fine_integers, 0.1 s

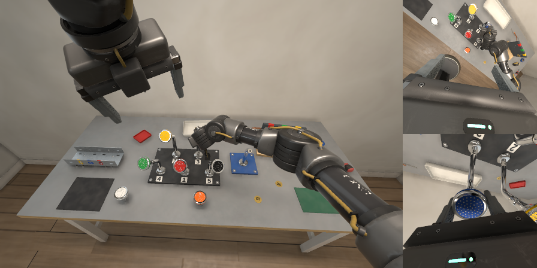R 701 40 253, 70 12 -71, -42 87 -27, 64. L 377 112 670, 38 0 -93, 44 -88 18, 110. Base. Head 3 45. Camera 131 4 837, 71 3 -70, 5 -100 0
70139,4009,25296,-6529,22649,-1043,6384,37655,11194,67020,28989,7394,5671,11000,0,0,0,482,7782

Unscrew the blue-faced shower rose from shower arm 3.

70161,3999,25376,-12835,20111,-3659,5408,37722,11195,67012,28990,7393,5656,11000,0,0,1,481,7779
